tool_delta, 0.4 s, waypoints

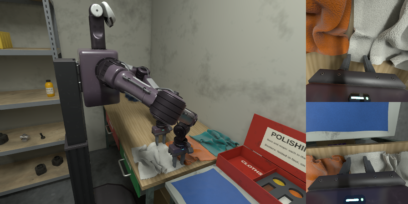R 153 599 689, 0 100 -1, -90 0 -45, 38. L 66 600 878, 0 100 1, -89 0 -45, 38. Base. Camera 1441, 1 34 94, 100 -3 0

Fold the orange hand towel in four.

R500500504 L500500505 B500500500
